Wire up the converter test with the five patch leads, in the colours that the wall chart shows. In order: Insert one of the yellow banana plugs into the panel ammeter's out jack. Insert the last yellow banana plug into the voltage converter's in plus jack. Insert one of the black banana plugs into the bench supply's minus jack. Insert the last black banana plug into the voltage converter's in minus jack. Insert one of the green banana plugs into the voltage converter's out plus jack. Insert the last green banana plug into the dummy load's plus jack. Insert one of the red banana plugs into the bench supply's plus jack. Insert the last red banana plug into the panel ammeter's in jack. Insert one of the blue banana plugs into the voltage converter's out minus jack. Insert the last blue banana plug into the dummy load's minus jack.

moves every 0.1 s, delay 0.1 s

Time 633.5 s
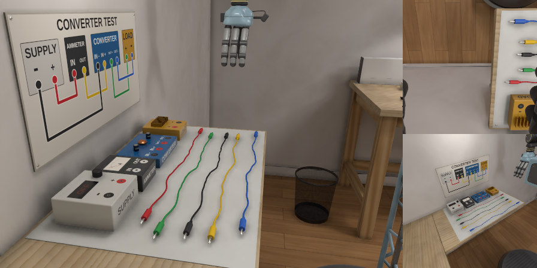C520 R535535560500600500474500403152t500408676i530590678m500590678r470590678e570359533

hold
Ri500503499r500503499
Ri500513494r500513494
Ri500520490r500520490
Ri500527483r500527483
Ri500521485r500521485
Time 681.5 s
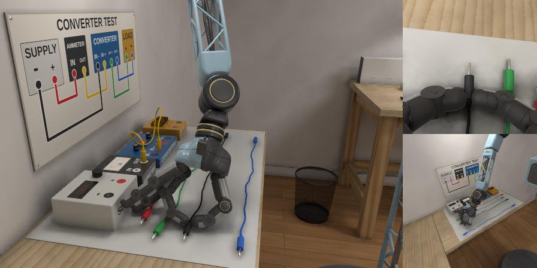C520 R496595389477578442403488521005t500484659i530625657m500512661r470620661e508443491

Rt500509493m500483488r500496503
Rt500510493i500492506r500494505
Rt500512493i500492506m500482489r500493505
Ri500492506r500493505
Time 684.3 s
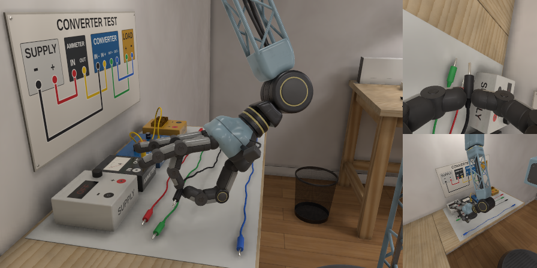C520 R492575390424560473440421494005t500484659i530594677m500512661r470607671e505428436

R490486501523495519500
R489487502523493518500
R487488503524492518500
R486490504524491517500e514506462
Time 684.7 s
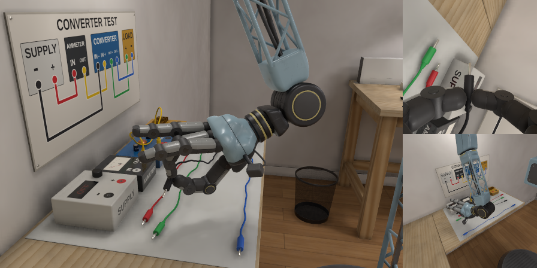C520 R488569391413546482462415464005t500484659i530594677m500512661r470608671e510428416

R486491503524491516500
R485491504524490515500
R484492504524489514500
R484492505524488512500
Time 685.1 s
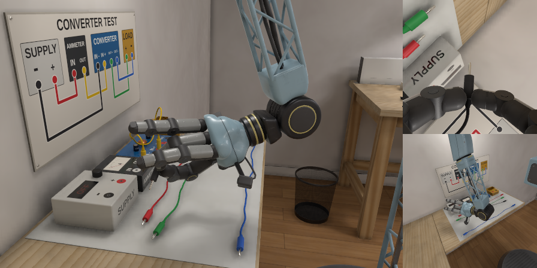C520 R482565392407532482487427433005t500484659i530594677m500512661r470608671e516431401

R484493505523488512500
R483493506523487511500
R483495506523486509500
R482496506523484507500
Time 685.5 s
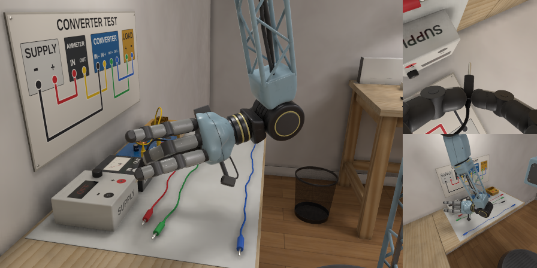C520 R475562394407525475511452413005t500484659i530594677m500512661r470608671e522433391

R482497507523484505500
R481498507523483503500
R481498506522483501500
R481501505521482497500
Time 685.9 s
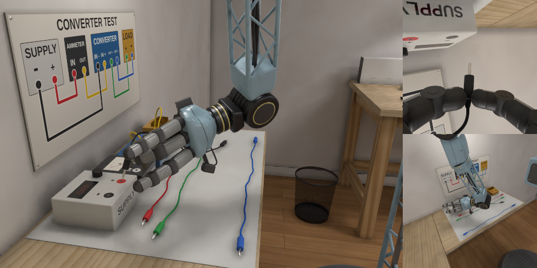C520 R468561396413529461535483408005t500484659i530594677m500512661r470608671e527433383

R482503504520482492500
R484505503517483489500
R486505502513487486500
R489508502509491486500
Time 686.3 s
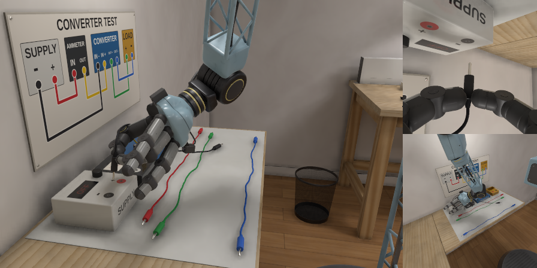C520 R461563397427548451556500417005t500484659i530594677m500512661r470608671e530428380

R490510501506493488500
R493512500504496492500
R495511499502498496500
R499508498t500514492m500479487
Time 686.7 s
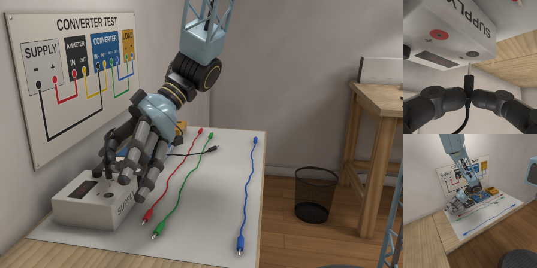C520 R458568397439562450562498422005t500484659i530594677m500512661r470608671e529424382

Rt500510494i500498500m500484491r500499500
Rt500508495m500488493
Rm500487493
R500500500i500501500r500504497
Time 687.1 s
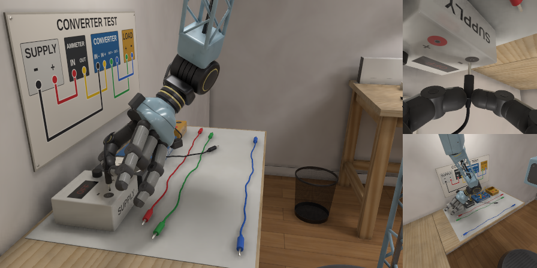C520 R457569396440562450563498422005t500484659i530592677m500512661r470603673e528426382

Ri500502500
R500501499500500501500
R500502497500500502500
hold
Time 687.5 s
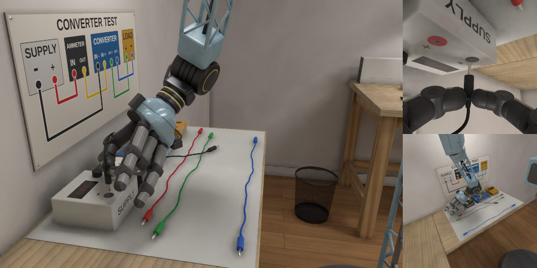C520 R457570396439562450563499422005t500484659i530594677m500512661r470601675e528426382

R501502498500500501500
R500503500
R500504500
R500504500
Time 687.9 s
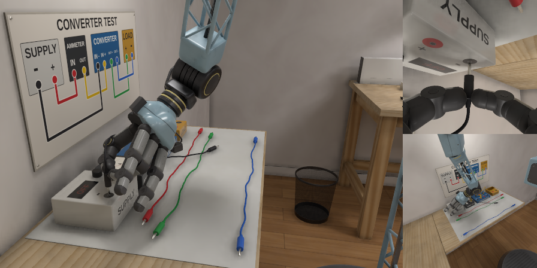C520 R457571395438561450563499422005t500484659i530594677m500512661r470601675e529427382

R501504500
hold
hold
hold
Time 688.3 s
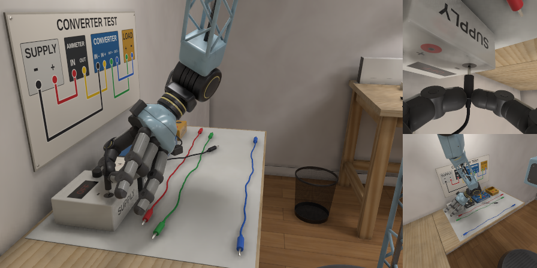C520 R457572395438561450563500422005t500484659i530594677m500512661r470601675e529429382

hold
R500500501t500509495i500501499m500486492r500507496
R500501501t500510494m500484490
hold
R500502500
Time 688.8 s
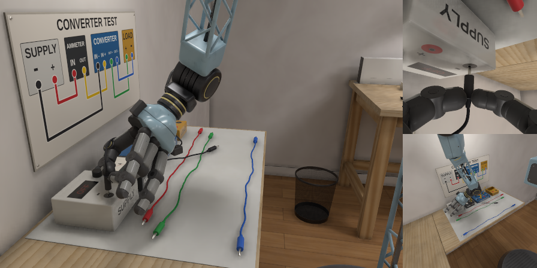C520 R457572395438561450563499422005t500484659i530595676m500512661r470605672e529429382

R500502500
R500503500
R500503500t500512492m500481488
R500504500t500514491m500478486
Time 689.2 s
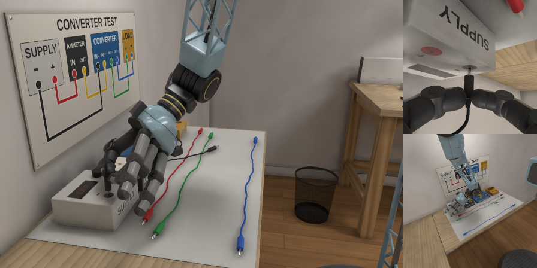C520 R457573395438561450563500422005t500484659i530595676m500512661r470607671e528430382

R500504500t500516490m500476484
R500504500t500517489i500499500m500473481
R500504500t500519487m500471478
R500505500t500520486m500469477
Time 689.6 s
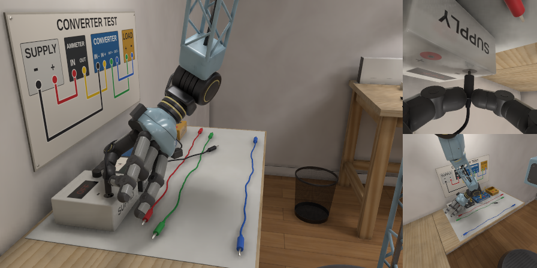C520 R457574395438561450563500422005t500484659i530594676m500512661r470607671e528431382

R501506500
R501506500
R501507500
R500507501
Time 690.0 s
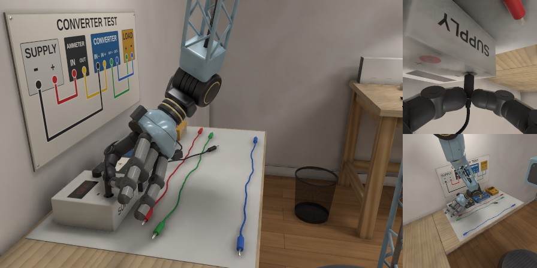C520 R457575395438561450563500422005t500484659i530594676m500512661r470607671e528432382

R501506501
hold
hold
R500502500
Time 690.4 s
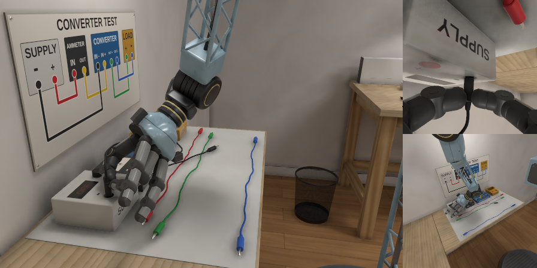C520 R457576395438561450563500422004t500484659i530594676m500512661r470607671e528433382

hold
R500501500
R500500500
Rt500518488i500503499m500472480r500503498
Rt500509493i500512494m500486489r500505496
Rt500498497i500522488m500503497r500513490
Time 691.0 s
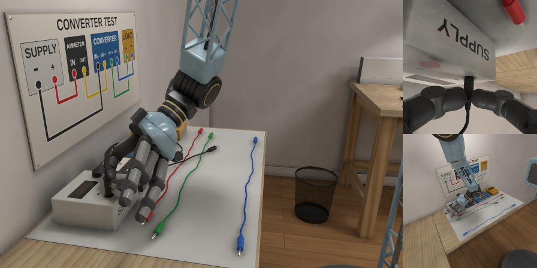C520 R458576395438561450563500422004t500484659i530596675m500512661r470608670e528433382

Rt500493499i500521487m500509499
R500499500i500516489m500510500r500512491
Ri500511491
Rm500502500
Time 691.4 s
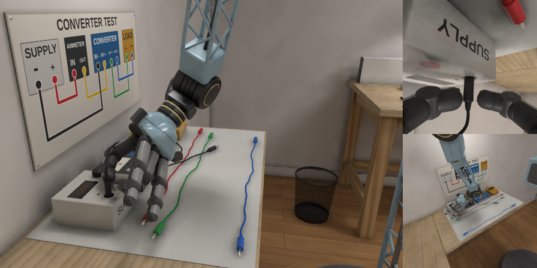C520 R457576395438561450563500422018t500479658i530621661m500520660r470618663e528433382

Rt500499500r500505496
R503497503i500503497r500505496
R508492507
R515486512501501498500r500502498
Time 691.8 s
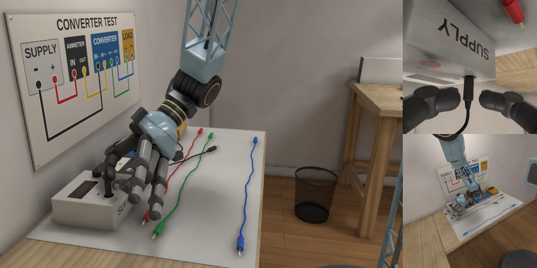C520 R458576396438561450563500422020t500477658i530622659m500521660r470623658e528432382

R521480517502502496500r500502498
R527476522504505490500
R532476527507508483500r500503497
R535477531510511478500
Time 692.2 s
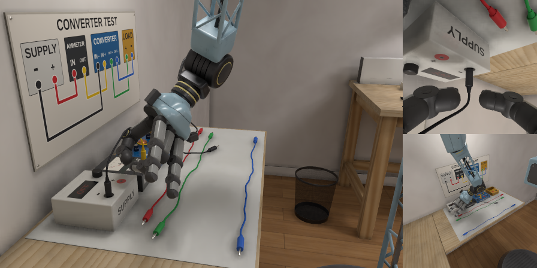C520 R467568403442568455559497419020t500477658i530622659m500521660r470622659e529423382

R537480533512512476500e513438509
R537483534513511475500e510442516
R536487536514511475500
R531490535514509478500
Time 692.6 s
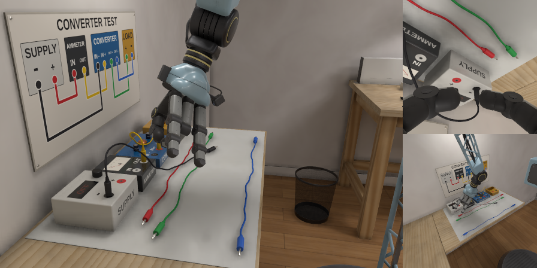C520 R482561416462589475544494411020t500477658i530622659m500521660r470622659e534400385

R524494529512507482500
R518496523510506486500
R515497521508505487500
R514498520508504488500e489482538
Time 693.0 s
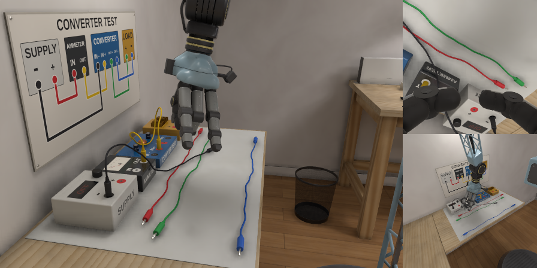C520 R492559428481598492534499406020t500477658i530622659m500521660r470622659e533386397

R509499519507504490500e492492524
R508501517507503491500e499502500
R508501516506503491500e504512479
R509502517506503491500e509519465
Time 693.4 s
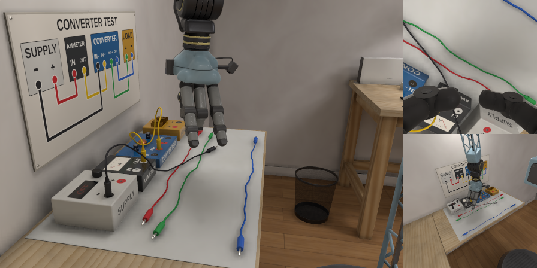C520 R497559435494600501530503405020t500477658i530622659m500521660r470622659e530381406

R509502518507503491500
R511505526510503487500
R513507536512503483500
R512512544513499479500
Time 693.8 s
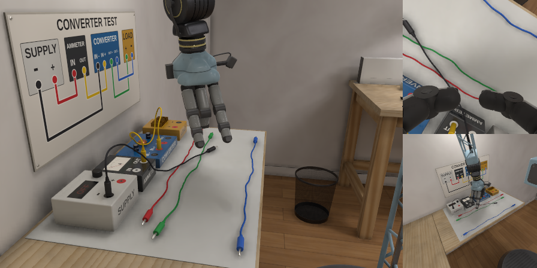C520 R501560442507599509527507404020t500477658i530622659m500521660r470622659e533391392

R511515548512493477500
R509520549508488478500e485567493
R507522546504484480500
R505527543500480482500
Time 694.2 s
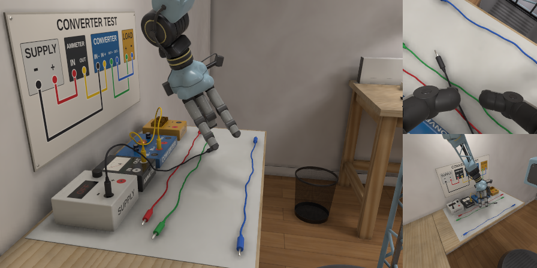C520 R506565461534591526537512408020t500477658i530622659m500521660r470622659e530416383

R503532541497478483500
R502535536496479485500
R502535527496481487500
R501532517497485491500
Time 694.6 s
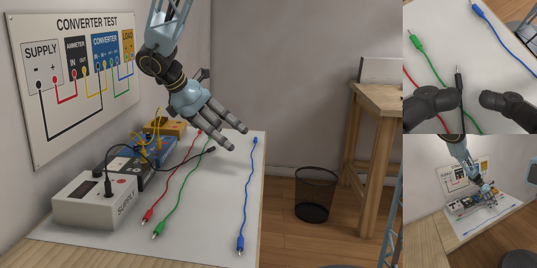C520 R508579479547581536565496424020t500477658i530622659m500521660r470622659e522435390

R501528509498490494500
R500521505498494497500
R500515502
R500509501
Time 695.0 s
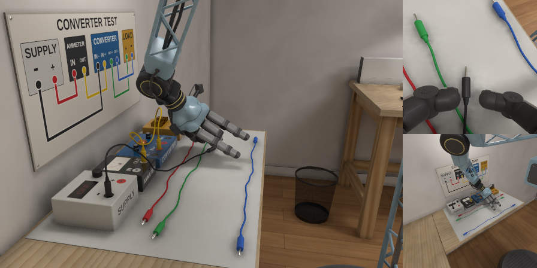C520 R508589483549578539574487434020t500477658i530622659m500521660r470622659e520447394

hold
hold
hold
hold
R500502501500498500500
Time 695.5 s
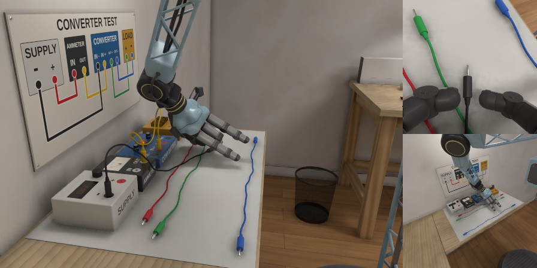C520 R508591483548578539574487434020t500477658i530622659m500521660r470622659e520449395

R501504501501497500500
R502506502501496501500
R501505502500496501500e505508493
R501505502500496500500e506510492
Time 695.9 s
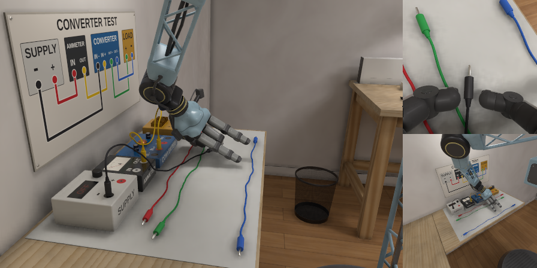C520 R508592483546578542577488437020t500477658i530622659m500521660r470622659e520450394

R501505501e506510492
R500506500e504508495
R500505500
R500505501
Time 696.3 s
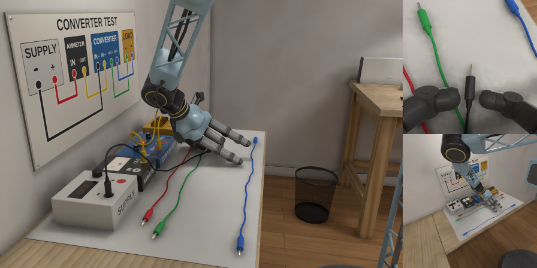C520 R508594484545578543579488439020t500477658i530622659m500521660r470622659e522454391

R500504501
R500499500
hold
hold
